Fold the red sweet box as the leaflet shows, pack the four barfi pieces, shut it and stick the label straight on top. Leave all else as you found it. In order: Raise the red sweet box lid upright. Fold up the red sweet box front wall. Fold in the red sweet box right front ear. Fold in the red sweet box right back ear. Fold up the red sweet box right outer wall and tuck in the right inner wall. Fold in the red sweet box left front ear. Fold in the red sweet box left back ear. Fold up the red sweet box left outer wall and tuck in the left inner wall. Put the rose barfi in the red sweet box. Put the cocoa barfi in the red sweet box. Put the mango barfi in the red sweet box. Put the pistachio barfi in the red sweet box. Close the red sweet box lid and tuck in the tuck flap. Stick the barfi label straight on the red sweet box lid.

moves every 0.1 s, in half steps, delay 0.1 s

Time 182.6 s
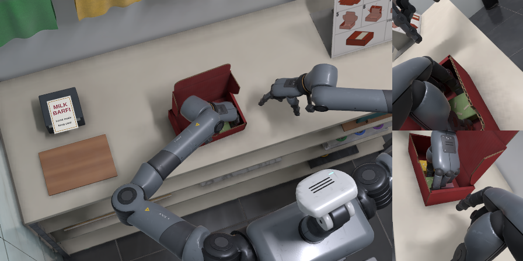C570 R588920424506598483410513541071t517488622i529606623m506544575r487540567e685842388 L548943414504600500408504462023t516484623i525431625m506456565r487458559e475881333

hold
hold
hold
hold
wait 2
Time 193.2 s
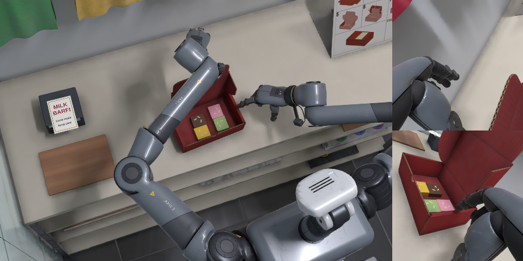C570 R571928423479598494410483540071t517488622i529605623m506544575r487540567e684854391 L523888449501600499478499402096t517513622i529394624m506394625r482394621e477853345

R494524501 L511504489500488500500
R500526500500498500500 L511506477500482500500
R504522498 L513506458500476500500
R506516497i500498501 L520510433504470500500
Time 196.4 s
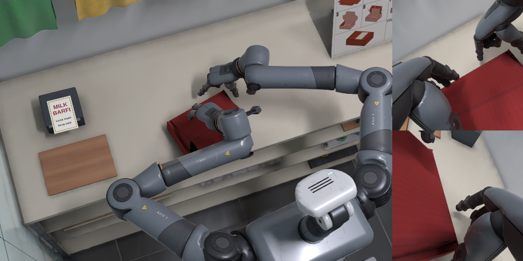C570 R540932441504599490401506514071t517488622i529605624m506544575r487540567e642858413 L534909402507599491564488424096t517513622i529394624m506393625r482393621e472872335

hold
hold
R498500500
hold
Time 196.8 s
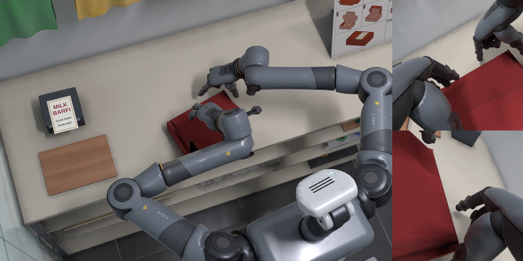C570 R540933441505599490401506515071t517488622i529605624m506544575r487540567e642858413 L534909402507599491564488424096t517513622i529394624m506393625r482393621e472872335

hold
Lt499500500
R500500500500498500500
R497500490500492500500 L507500487
R491500479500484502500 L517500474
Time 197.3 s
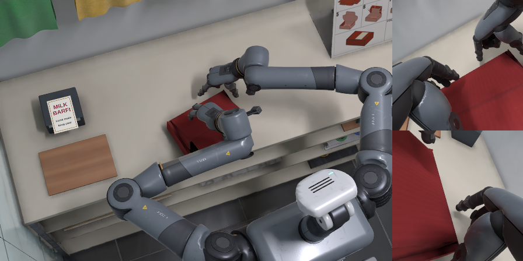C570 R540933441505599490401506514071t517488622i529605624m506544575r487540567e642858413 L534910402507599491564488424096t517513622i529394624m506393625r482393621e472872335

R489498473500480502500e492498501 L518500480500492500500e503490508
R489498473500482502500 L514500496500484500500e506474519
R494498485500488502500 L507500505500488500500e506478517
R499502494500494500500
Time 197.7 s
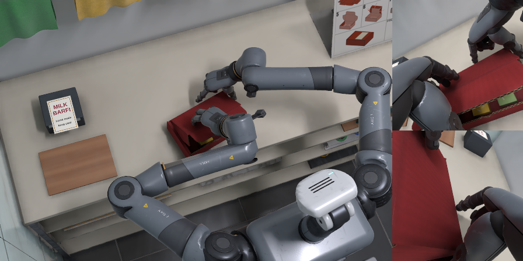C570 R538932436505600491400505502071t517488622i529605624m506544575r487540567e641858413 L537910398508599491568488428096t517513622i529394624m506393625r482393621e473870337

L498500502
hold
hold
hold
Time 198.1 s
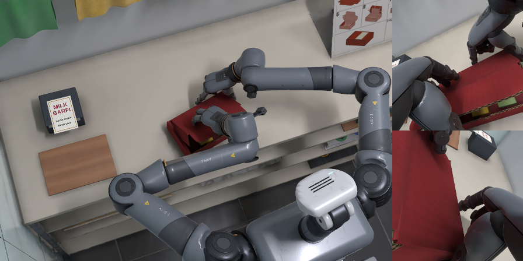C570 R538932435505600492400505499071t517488622i529605624m506544575r487540567e641859413 L537910399508599491570488429096t517513622i529394624m506393625r482393621e473869337

hold
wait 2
Re498496500 L500502500e500498500
R500500500e496492500 Le500494498
Re496490500 Le502488498
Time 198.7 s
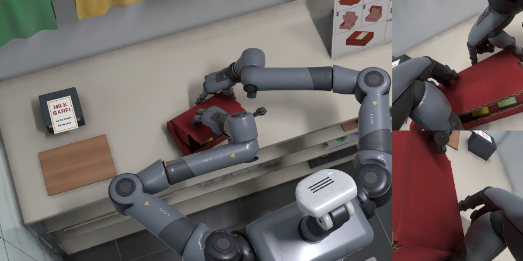C570 R538932435505600491400505499071t517488622i529605624m506544575r487540567e640858413 L537910399508599491569488429096t517513622i529394624m506393625r482393621e473869337

R500502500e494488499 Le502484496
Re494486499 Le502482496
Re494482499 L500502498e500480496
Re494482499 Le500480496
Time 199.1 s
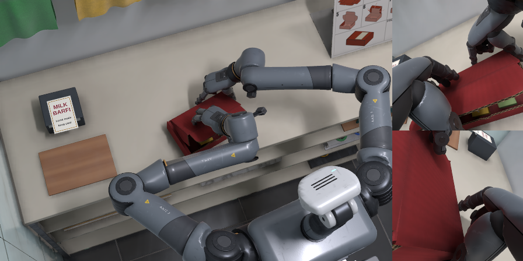C570 R538932435505600492400505499071t517488622i529605624m506544575r487540567e639856413 L537910399508599491570488429096t517513622i529394624m506393625r482393621e473866337

Re494482499 Le502480496
Re492484497 Le502478496
Re492482497 L500502500e504478496
Re492480497 Le504476496
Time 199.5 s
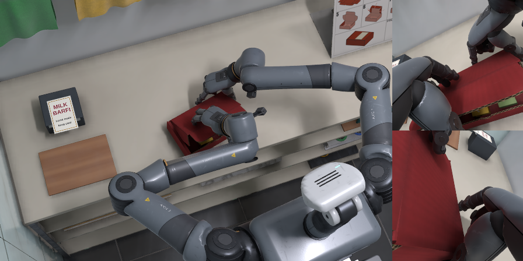C570 R538933435505599491400505499071t517488622i529605624m506544575r487540567e638852413 L537910399508599491570488429096t517513622i529394624m506393625r482393621e474861336

Re492480497 Le504474496
R500500500e490480497 Le504474496
Re492482497 Le504476496
Re494486497 Le502482498
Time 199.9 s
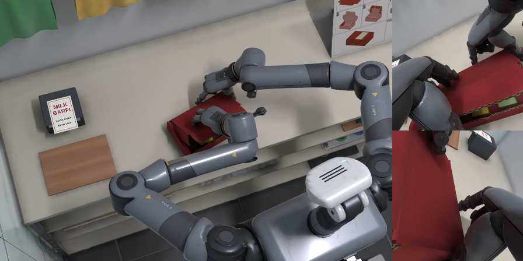C570 R538933435505600491400505499071t517487622i529605624m506544575r487540567e635847412 L537910399508599491570488429096t517513622i529394624m506393625r482393621e474855335

R500498498e496490498 L498498498e502488498
Re498494498 Le502492498
hold
hold
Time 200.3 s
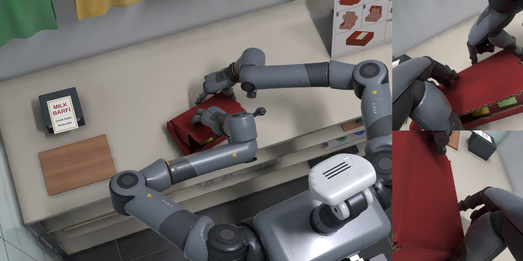C570 R538932435505600491400505499071t516487622i529605624m506544575r487540567e634845412 L537910399508599491570488429096t517513622i529394624m506393625r482393621e475852334

hold
hold
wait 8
L500500502
L495496511493500493500
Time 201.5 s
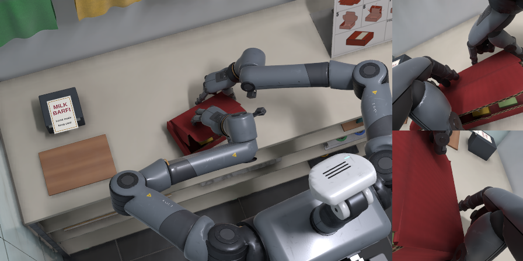C570 R538932435505600491400505499071t516487622i529605624m506544575r487540567e634845412 L537910399508599491570488429096t517513622i529394624m506393625r482393621e475852334

R502498502500502500500 L488492520486500486500
L485492524482498482500
R500500500 L486494522484498482500
L493506513495500493500
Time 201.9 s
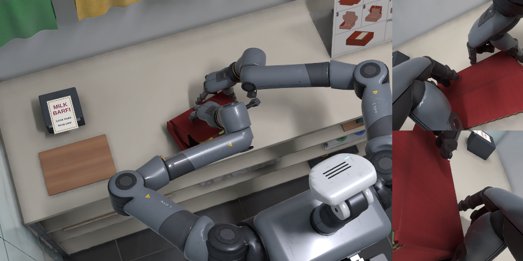C570 R538932435505600491400505500071t516487622i529605624m506544575r487540567e635845412 L535909402517597483569476431096t517513622i529394624m506393625r482393621e474851334

L498520502507500505500
L504528496514500514500t501499501
L505532491518500520500t501496502
L505532491521500524500t502493503e511512507
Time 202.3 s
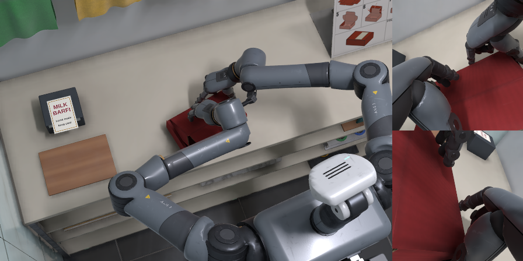C570 R538932435505600492400505500071t516487622i529606624m506544575r487540567e634845412 L535912403516597484569478431096t515518620i529394624m506393625r482393621e475853334

L505530493523498523500t503490504e513514509
L504528498523498521500t503489504e515516510
Ri500498501 L502528498521498522500t503487505
L498524502521500522500t504486505
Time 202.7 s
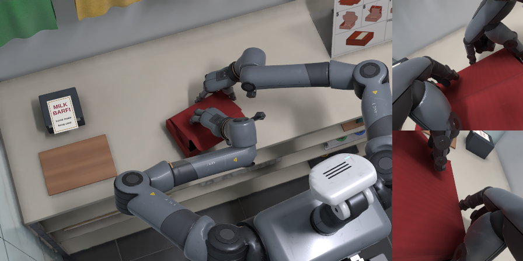C570 R538932436505600492400505501071t516487622i529607623m506544575r487540567e634845412 L536917402502600498570497429096t515520619i529394624m506393625r482393621e477856335

Ri500497501 L497524506521500522500t504485505
L493524511521498522500t504484506
Ri499495502 L491520513518498518500t504484505
L488514518509498507500t504486504
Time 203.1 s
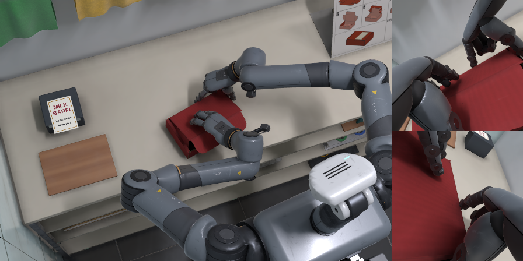C570 R538932436505600492400505502072t516487622i529607623m506544575r487540567e634845412 L536923403486598514569520430096t516515621i529394624m506393625r482393621e481860338

L483508524497498494500
Ri499495502 L479504529491498489500t502492502e490484499
L477502531488498487500t501495502e490482501
L479502531491500491500t501498501r500502500e492486501
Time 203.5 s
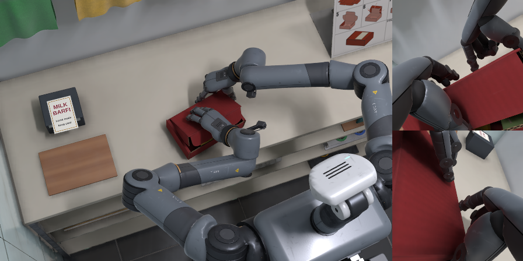C570 R538932436505600492400505501071t516487622i529605624m506544575r487540567e634845412 L533925407486598514569520431096t519506624i529394624m506392624r482392621e481859338

L481498528t500499500
L483492524507500505500t500501500
L484490522516498514500t500501499r500499500
L485492524518498520500t500501500r500499500
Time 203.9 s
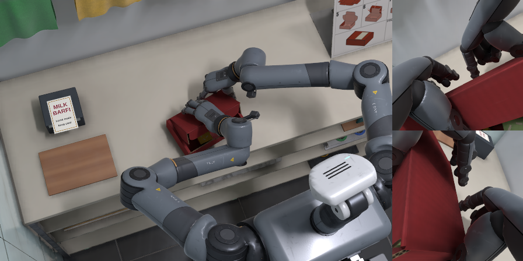C570 R538932436505600492400505501071t516487622i529605624m506544575r487540567e634845412 L530924413489599512569517430096t518508623i529394624m506393625r482394621e480857339

L488492520518498520500
Rt501500500 L509482489514498516500t500499501e509500511
L529468456507498511500e505500505
Ri500498501 L540448443507498509500e504500504
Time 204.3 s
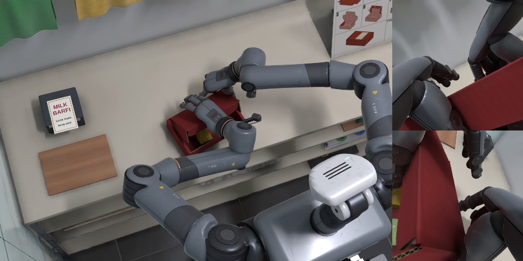C570 R538932436505600492400505501071t516487622i529605624m506544575r487540567e634845412 L528921415478594524567533433096t517513622i529394624m506393625r482393621e482857340

L538438443509498511500e505500505
L526448461507500509500e505496507
L516462478505500505500t500501500e503496506
Ri500501500 L511468487e503484512
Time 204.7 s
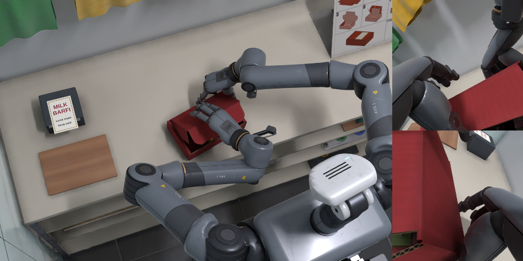C570 R538932435505600491400505500070t517487621i529603624m506544575r487540567e634845412 L535910404471591530564541436096t517511622i529394624m506393625r482393621e483857341

L511468489502500502500t500502500e506446536
Ri500502499 L515466490504500502500e520386566
Rt500501499i500502499 L509472489504500504500e532366569
Rt500502500 L501484492500498504500e525414539
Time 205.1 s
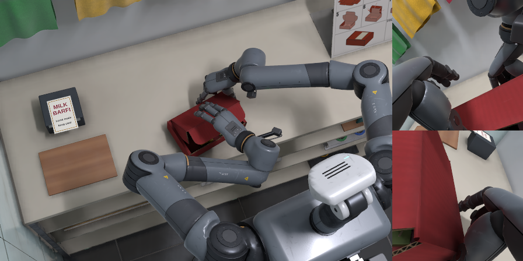C570 R538932435505599491400505500070t517487621i529604624m506544575r487540567e634845412 L537902401469589533563545437096t517513622i529394624m506393625r482393621e484844349

hold
Rt500500501
Rt500499501 L498500500
Rt500500501
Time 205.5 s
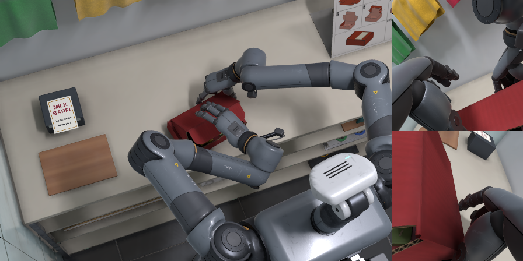C570 R538932435505600491400505500070t517488621i529605623m506544575r487540567e634845412 L537900400467589533563546437096t517513622i529394624m506393625r482393621e488833354

Rt499500500
Rt500501500
Rt500499500 Li500498499m500503500r500501500
Li500499500m500504501r500504501
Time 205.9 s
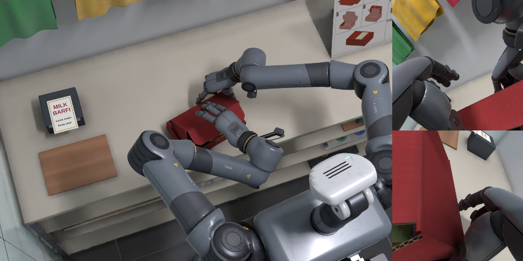C570 R538932435505600491400505500070t517488622i529605623m506544575r487540567e634845412 L538901400467589532563546437096t517513622i529394624m506393625r482393621e488833354

Li500504501
Lm500504500r500504501
Lm500504500r500504501
Li500504501m500504500r500504501
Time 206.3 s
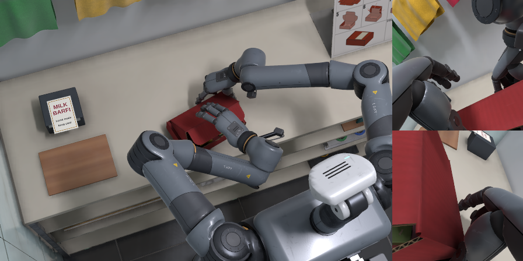C570 R538932435505600491400505500072t517487622i529605623m506544575r487540567e634845412 L537901400467589532563546437096t517513622i529398625m506398625r482397622e487833354

Lm500504500r500504501
Li500504501m500504500r500504501
Li500504501m500504500r500504501
Li500504501m500504500r500504501
Li500504501m500504500r500504501
Li500504501m500504500r500504500
Li500504501m500504500r500504500
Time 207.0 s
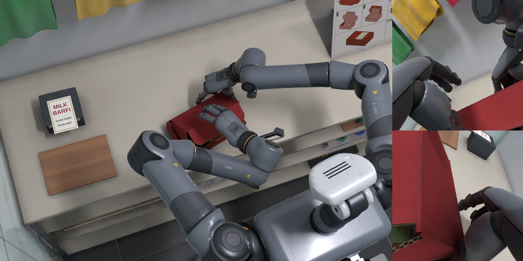C570 R538932435505600491400505500071t517487622i529605623m506544575r487540567e634845412 L537901400467589532563546437090t517513622i528406626m506407625r483406624e488833354

Li500504501m500504500r500504500
L496500504500500498500i500504501m500504500r500504500
L479500529493502491500i500504501m500503500r500504500
L464500551484502486500i500504500m500503500r500504500
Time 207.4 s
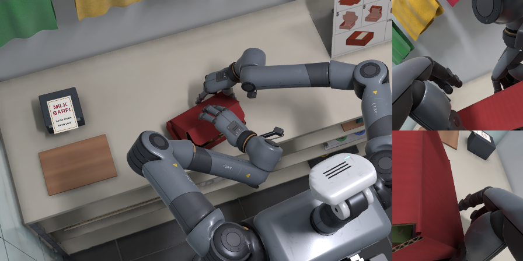C570 R538932435505600491400505500071t517487622i529605623m506544575r487540567e634845412 L537901401468589532563546437086t517513622i527410628m506411625r484410624e487833354

R500500500 L470504540i500503500m500503500r500504500
L490510515i500503500r500504500e496496496
L505528493500500498500i500504500m500503500r500504500e507508505
L514546482r500504500
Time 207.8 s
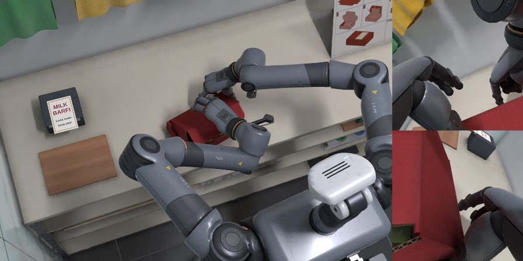C570 R538932435505600491400505500071t517487622i529605623m506544575r487540567e634845412 L532903408474593526565537434081t517513622i527415628m506415625r484416624e483830350

L512558480i500504500m500502500r500504500
L507556487i500504500m500502500r500504500
L500540498i500504500m500502500r500504500
L495516507i500504500m500502500r500504500
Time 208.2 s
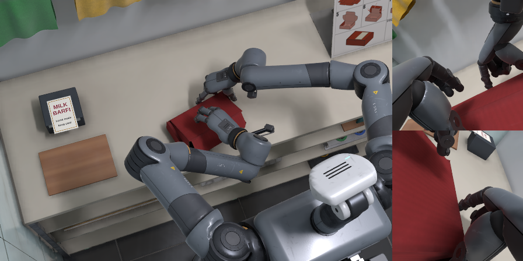C570 R538932435505600491400505500071t517487622i529605623m506544575r487540567e635845412 L535914404474593526566536434078t517513622i526420628m506417625r485420624e486837352

L491504513m500502500r500504500e500492502
L490500517i500502500m500502500r500504500
L485502524m500502500r500504500
L481504528m500502500r500504499
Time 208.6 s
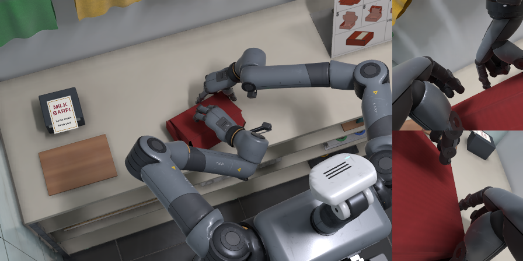C570 R538932435505600492400505500072t517487622i529606623m506544575r487540567e634845412 L533916407475593526565536434077t516515621i526423628m506420625r485425624e486837352

L488502520m500502500
L495500507m500502500r500502499
Lm500502500r500502499
Ri500499500 Lm500502500r500502499
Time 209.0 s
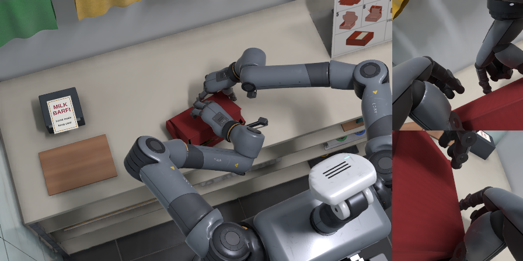C570 R538932435505600491400505500072t517487622i529606623m506544575r487540567e634845412 L531916411475593526566536434077t516516620i526423628m506422625r485429623e485837352

Lm500502500r500502499
Lm500502500r500502499
Ri500497501 L498502500m500502500r500502499
R500500498500500500500i499496501 L495506505502500504500m500502500r500502499
Ri499494502 L491510511505500505500m500502500
Ri499493502 L493520507m500502500
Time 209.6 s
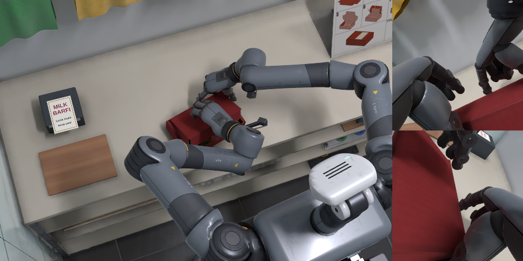C570 R538932435505600491400505501071t517487622i529604623m506544575r487540567e634845412 L530916411473593526565537434076t517517620i526423628m506426625r486432621e486837352

Ri499492502 L498528500498500496500m500502500e504510502
R502500498i499491502 L501534494491498491500m500502500e500508498
Ri499490502 L503532490488498487500t501496502m500503500e495508495
Ri499490502 L505526487489500489500
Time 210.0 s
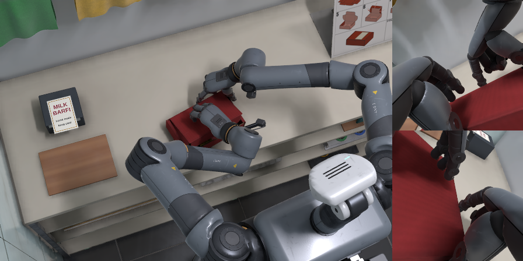C570 R538932435505600492400505501070t517487622i529601624m506544575r487540567e634845412 L531922410477595522567532433076t516518620i526423628m506428625r486433621e486839352

Ri499490502 L507516487493500493500t501496502m500503500
Rt500501500i499491502 L503508492m500503500
L501506494498500498500m500503499
Lm500502500r500501500
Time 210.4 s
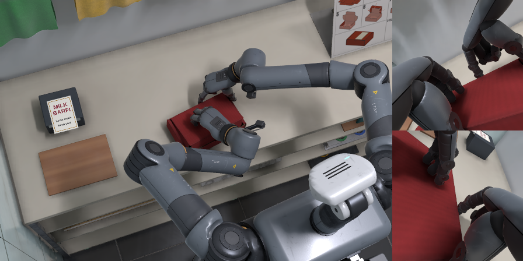C570 R538932435505600492400505501067t517486621i528596626m506544575r487540567e635845412 L532925408482596519568526431074t516517620i526423628m506429625r486432621e485840351

hold
Rt500501501 L500506498m500502500
Lr500502500
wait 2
Rt501502501
Ri500496501 Lr500501500
L502512496495498495500t500499500m500501500
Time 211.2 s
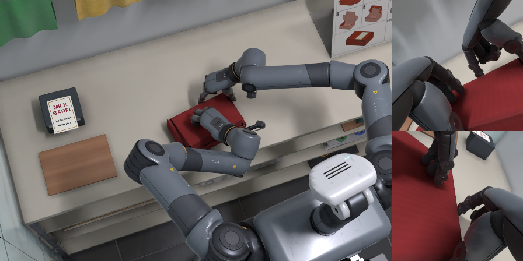C570 R538932435505600491400505501066t517486622i528595626m506544575r487540567e635845412 L532925408481596518568526431074t516517620i526423628m506429625r486433621e485840351

L503520494489498493500t499500500m500499500r500499500
Rt500502500i500497500 L503518494491500493500t500501500i500499500m500499500
Li500497500m500498500r500497500
Ri500498500 L503494492509500505500i500496499m500498500r500497500
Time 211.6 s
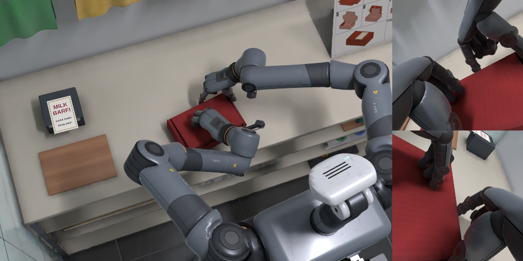C570 R538932435505600491400505501066t517487622i528594626m506544575r487540567e635845412 L532927407484598514568521430075t516517620i526423628m506428625r486432621e485841350

Ri500499500 L508480483522498514500t500499500i500495499m500495500r499494500
Rt500502500 L514472478524500513500t500498501i501494498m500485500r499485500
R502498500 L515470474517502508500t500497501i501488497m500478500r498475500e507498505
R505480507t500502501i500498501 L493462477504512504500i502483497m500474500r498472500e479464490
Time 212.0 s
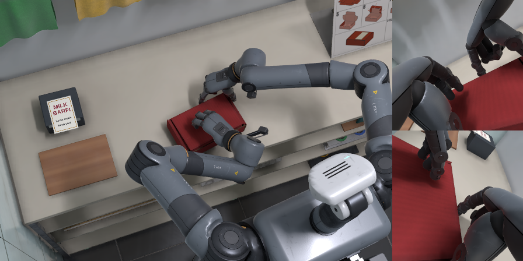C570 R538932435505600491400505501065t517488622i528595626m506544575r487540567e635845412 L533923405478594525567534434080t516516620i527418627m506422625r485425621e486842351

R512454517t500503501 L464450482494526499500i502481498m500479499e445426464
R516440502t499499501i500504500 L441454479488532497500t500499501m500488499r499490499e428412440
R517440476t499498500i501510498 L430466472485534496500r499494499
R523452455t500497499i501510497 L428480468485536496500i500497500e427442392
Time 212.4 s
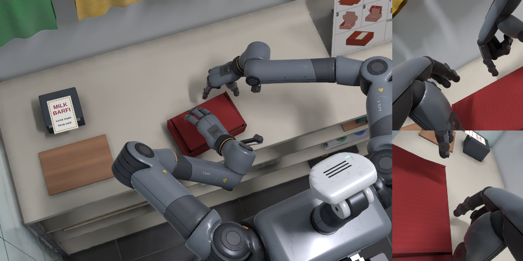C570 R540926437505600492400505501062t517491622i528593627m506544575r487540567e639840413 L529915401481594528557534425096t517514621i529399624m506395625r482398621e477829344

R530464444i501507498 L426490467485536496500r500497500e430466369
R535478439t500499500 L426498467485534496500e446476367
R537488437 L424500469487534495500e465478371
R535492437 L424504471487534495500e478480380
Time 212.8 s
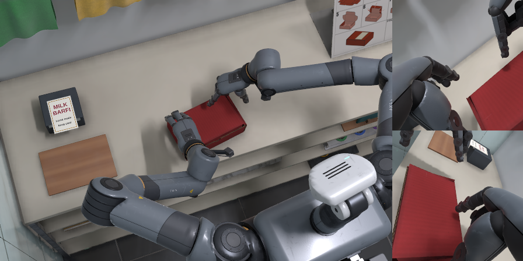C570 R547916425505600492400505500070t517488622i529604624m506544575r487540567e649833412 L511912394491597520533522408096t517513622i529396624m506393625r482393621e462820318

R535498437 L424508471487534495500
R522520449 L426508472485536496500
R508548467 L428510474485534496500
R498554484 L452508486492522497500
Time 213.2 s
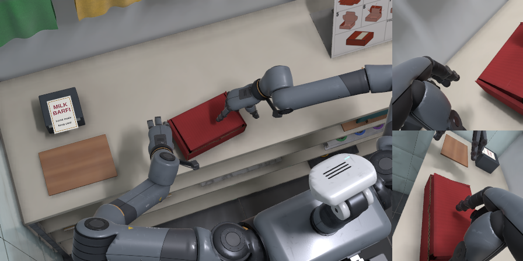C570 R553915414505600492400505501071t517487622i529605624m506544575r487540567e657833409 L497913388497599514511514402096t517513622i529396624m506393625r482393621e459815296

R498546498
R500534502
R502524500 L504500500500500500500
R502516500 L502500500
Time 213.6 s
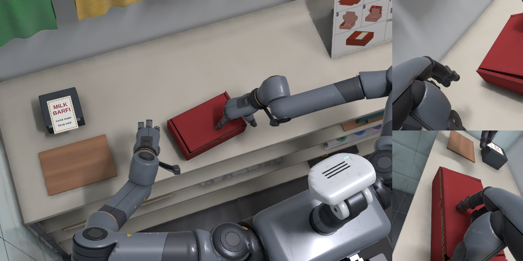C570 R553926410505600491400505500071t517487622i529605624m506544575r487540567e656839409 L489914385501600509498509400096t517513622i529396624m506393625r482393621e460813292

R500512500
hold
R500506502
hold
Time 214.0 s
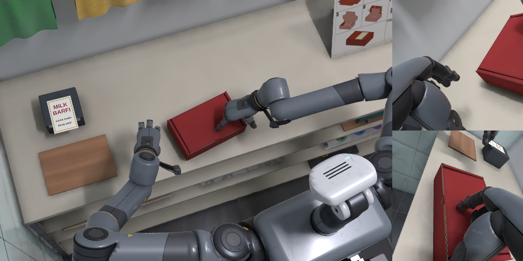C570 R553929410504600491400504500071t517487622i529606624m506544575r487540567e655841408 L489914385501600509498509400096t517513622i529396624m506393625r482393621e460813292

hold
hold
hold
Lr501516502
Lr504543493
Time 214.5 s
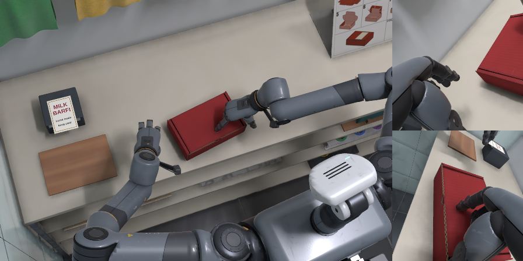C570 R553929410504600491400504500071t517487622i529606624m506544575r487540567e655841408 L489914385501600509498509400096t517513622i529396624m506393625r482393621e460813292

Ri500499500 Lr505562466
Lr503548449
Lr501523458
Ri500498501
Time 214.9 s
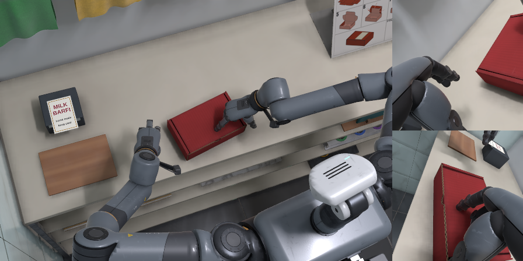C570 R553929410504600491400504500071t517487622i529606623m506544575r487540567e655841409 L489914385501600509498509400096t517513622i529396624m506393625r487456591e460813292

Lr500501493
R502500502t500502500i499493502 L498500502t500498501i500501501m500501500r500500495
R502484504502502498500t500507502i499488502 L478510515510498499500t500493502i499506501m500507500r500499496
R503462506504506500500t500511501i499489501 L451522532520494498500t500489502i499512501m500512500
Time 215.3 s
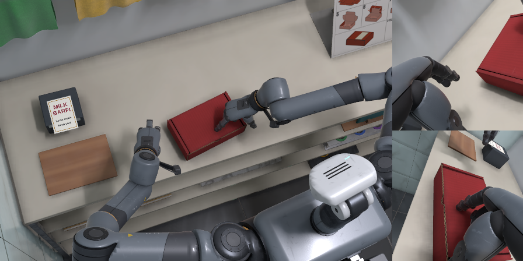C570 R553929410504600491400504500071t517487622i529606624m506544575r487540567e655841408 L489914385501600509498509400096t517513622i529396624m506393625r487461570e460813292

R503458512504506502500t500515501i499489500 L439528533524494497500t500490501i499512500m500512500
R510472519502504500500t500513500i499490499 L443524529522494497500t500488500i499510499m500512500
R517482522502504500500t500512500i499489500 L447522526520494500500t500490500i499509500m500512500
R519488524502504502500t500513500i499488500e514480496 L455516525518496500500t500489500i499511500m500512500
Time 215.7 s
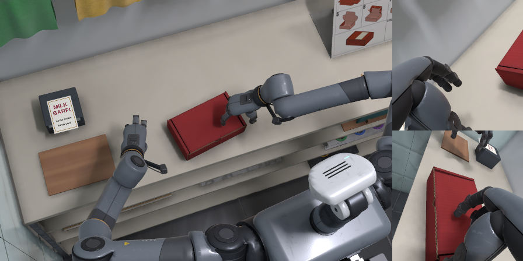C570 R555922413504600494400504504047t517503624i527589625m506544575r487540567e659837408 L478919393502597524502524403074t517500624i527410625m506407625r487460567e459827288

R515492522502504502500t500502500i500498500 L460512519514496498500t500488500i499512500m500512500
R513496521t500512499i499489499m500500498r500500498 L461510515512496499500t500489500i499511500m500512500
R510496519502502500500t500499500i500497500m500499500r500500499 L461510515514496500500t500490500i500505500m500511500
R511496523502504502500t500502500i500495500 L455510513516496500500t500491500i499505500m500505500
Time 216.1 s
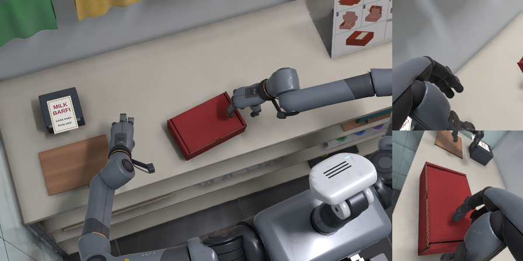C570 R558920418503600495400503507033t517512624i527580625m506544575r487540567e661834407 L469922398502594535506535407046t517486624i526424625m506422625r487460567e461845281

R516496534502506502500m500500501r500500501 L435510516520494500500t500501500e574638475
R521498544502506502500t501516498i499484497m500500498r500500499 L416510518526490499500t500501500m500501500
R522498548504506502500t500503500i500499500m500501500r500500501 L403510517528490499500t500500499m500501500
R522498552504508502500i500503500 L399510514528490499500t500494499i500502499m500502499r500500499
